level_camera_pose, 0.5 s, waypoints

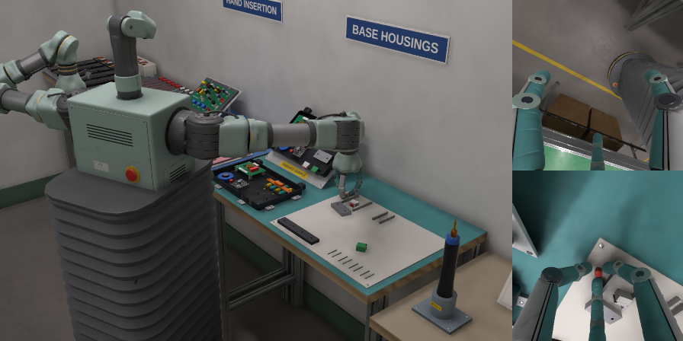R 277 912 1706, 0 100 0, 59 0 -81, 20, tips 0 -18 146, 15 9 146, -17 9 146. L -608 670 1814, 0 100 0, 100 0 9, 142, tips 0 82 147, 71 -41 147, -71 -41 147. Base. Camera 1711, -1 44 90, 100 2 0
R569728677500600500559500419020t500500500i500500500m500500500 L348667704500600500600500509142t500500500i500500500m500500500 B500500500

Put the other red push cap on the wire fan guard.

R569728676500600500559500419000t500509496i488494494m512494494 L348668704 B500500499
